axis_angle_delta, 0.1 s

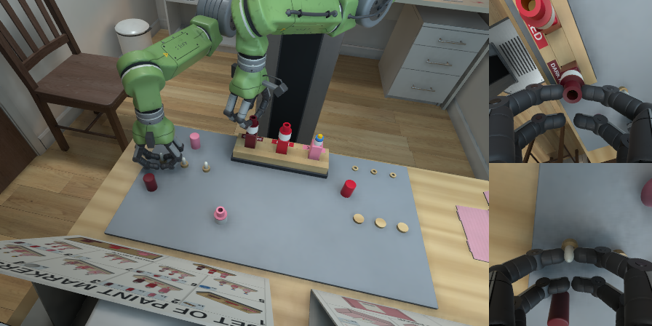R 487 -299 759, 8 2 -100, -27 96 -1, 7, tips 18 -12 130, 18 10 131, -18 8 129, -18 -9 129. L 373 -100 862, 1 -1 -100, 91 -42 1, 15, tips 19 17 131, 18 -14 130, -18 -13 130, -18 12 130. Base. Camera 913 -11 1326, -65 -11 -76, -21 98 4

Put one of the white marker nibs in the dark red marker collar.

right position: 0.0 0.0 0.0; gripper: 0.3; thumb: 0.0 0.1 -0.1; index: 0.0 -0.2 0.0; middle: 0.0 0.0 0.0; ring: 0.0 0.0 0.0
left position: -0.6 0.7 0.0; rotation: -0.01 0.00 -1.00 31.5; gripper: 1.1; thumb: 0.0 -0.1 -0.1; index: 0.0 0.2 -0.1; middle: 0.0 0.0 0.0; ring: 0.0 0.0 0.0
base: 0.0 0.0 0.0
